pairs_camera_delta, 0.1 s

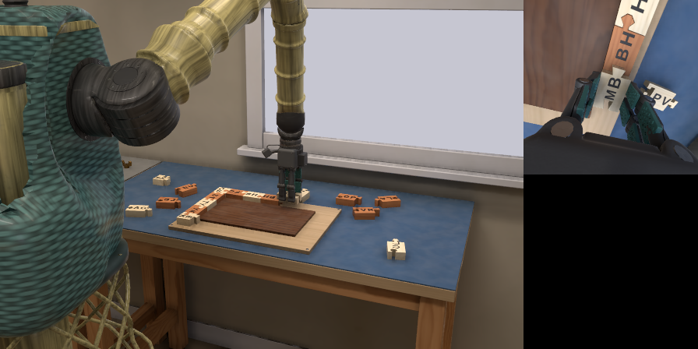R 86 55 1740, 1 95 33, 39 -30 87, 43. Base. Camera 678, -1 -95 -33

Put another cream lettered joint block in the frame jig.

position x=+0 y=+4 z=+2 grip=-9 | base forward=+0 left=+0 turn_left=+0.0
